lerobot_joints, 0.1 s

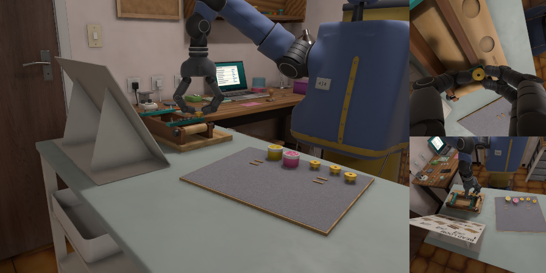R joints 138 36 -127 121 -66 29 21, 642 -196 90, 0 0 -100, -85 53 0, 21, tips 0 -23 158, 15 21 160, -15 21 160. Torso joints 453. Base. Camera 1281 591 319, -62 -73 -29, -76 64 0
{"j1.pos": 138.2, "j2.pos": 36.0, "j3.pos": -127.3, "j4.pos": 121.2, "j5.pos": -65.7, "j6.pos": 28.9, "j7.pos": 20.8, "grip.pos": 14, "thumb_x.pos": 0.0, "thumb_y.pos": -22.5, "thumb_z.pos": 158.5, "index_x.pos": 15.2, "index_y.pos": 21.0, "index_z.pos": 160.1, "middle_x.pos": -15.2, "middle_y.pos": 21.1, "middle_z.pos": 160.0, "t1.pos": 452.7, "forward.pos": 0.0, "left.pos": 0.0, "turn_left.pos": 0.0}

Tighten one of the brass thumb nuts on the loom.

{"j1.pos": 139.2, "j2.pos": 35.3, "j3.pos": -128.9, "j4.pos": 121.1, "j5.pos": -64.1, "j6.pos": 29.3, "j7.pos": -2.7, "grip.pos": 14, "thumb_x.pos": 0.0, "thumb_y.pos": -22.7, "thumb_z.pos": 158.4, "index_x.pos": 15.2, "index_y.pos": 20.4, "index_z.pos": 160.0, "middle_x.pos": -15.2, "middle_y.pos": 20.8, "middle_z.pos": 160.8, "t1.pos": 453.5, "forward.pos": 0.0, "left.pos": 0.0, "turn_left.pos": 0.0}
